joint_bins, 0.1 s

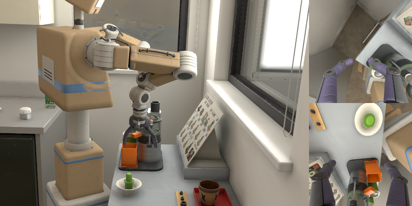R joints 87 25 -124 137 -58 -37 50, 227 -176 951, 12 16 -98, -79 62 0, 124, tips 0 -71 146, 0 70 147. L joints 100 19 -126 66 -62 21 -121, 486 281 1012, 0 0 -100, 17 -99 0, 36, tips 0 26 146, 0 -26 147. Torso joints 647. Base. Camera -472 -1448 1525, 50 83 -26, 86 -51 4

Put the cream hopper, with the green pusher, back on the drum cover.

112 154 127 128 149 117 72 251 128 128 128 128 128 128 128 128 128 128 128 128 128 72 128 128 128 128 128 128 128 128 128 128
